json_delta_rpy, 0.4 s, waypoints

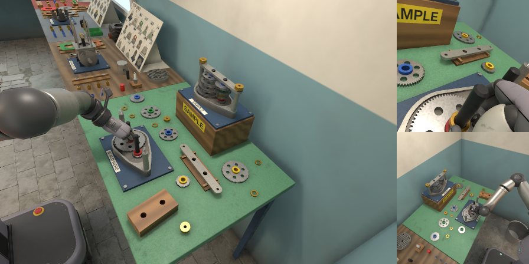R 508 -128 62, 38 24 -89, 43 -90 -6, 11, tips 14 23 90, 14 55 91, 5 36 57, -9 35 50. Base. Camera 343 -725 636, 46 59 -67, 83 -54 10

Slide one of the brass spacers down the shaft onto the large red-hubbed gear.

{"arm": {"position": {"x": -0.1, "y": 0.2, "z": -9.2}, "rotation": {"roll": 0.1, "pitch": -0.1, "yaw": 0.0}, "grip": 0.09, "thumb": {"thumb_x": -0.1, "thumb_y": 1.7, "thumb_z": -1.2}, "index": {"index_x": 0.0, "index_y": -3.1, "index_z": -1.2}, "middle": {"middle_x": 0.0, "middle_y": 0.0, "middle_z": -0.1}, "ring": {"ring_x": 0.0, "ring_y": 0.1, "ring_z": 0.0}}, "base": {"forward": -0.3, "left": 0.2, "turn_left": 0.0}}
